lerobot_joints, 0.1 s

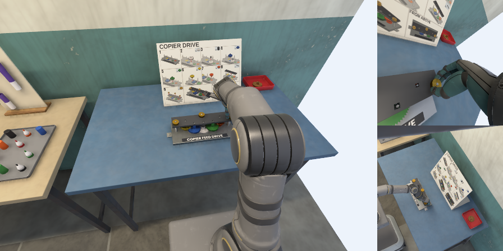R joints -12 14 -20 103 -31 43 67, 516 -118 75, 0 2 -100, 58 -82 -2, 19, tips 13 24 104, 20 55 106, 5 56 105. Torso joints 440. Base. Head -9 47. Camera 19 145 573, 68 -11 -73, -16 -99 0
{"j1.pos": -11.8, "j2.pos": 13.8, "j3.pos": -20.4, "j4.pos": 102.6, "j5.pos": -31.2, "j6.pos": 42.9, "j7.pos": 67.1, "grip.pos": 24, "thumb_x.pos": 13.0, "thumb_y.pos": 23.9, "thumb_z.pos": 104.2, "index_x.pos": 19.9, "index_y.pos": 54.8, "index_z.pos": 105.6, "middle_x.pos": 5.4, "middle_y.pos": 56.4, "middle_z.pos": 105.2, "t1.pos": 440.0, "forward.pos": 0.0, "left.pos": 0.0, "turn_left.pos": 0.0, "pan.pos": -9.2, "tilt.pos": 46.6}

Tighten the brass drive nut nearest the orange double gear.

{"j1.pos": -16.7, "j2.pos": 27.4, "j3.pos": -24.1, "j4.pos": 85.3, "j5.pos": -27.9, "j6.pos": 69.4, "j7.pos": 97.1, "grip.pos": 5, "thumb_x.pos": 15.2, "thumb_y.pos": 40.7, "thumb_z.pos": 99.1, "index_x.pos": 18.3, "index_y.pos": 45.3, "index_z.pos": 102.9, "middle_x.pos": 5.1, "middle_y.pos": 47.0, "middle_z.pos": 101.8, "t1.pos": 440.0, "forward.pos": -0.1, "left.pos": 0.1, "turn_left.pos": 0.0, "pan.pos": -9.2, "tilt.pos": 46.6}
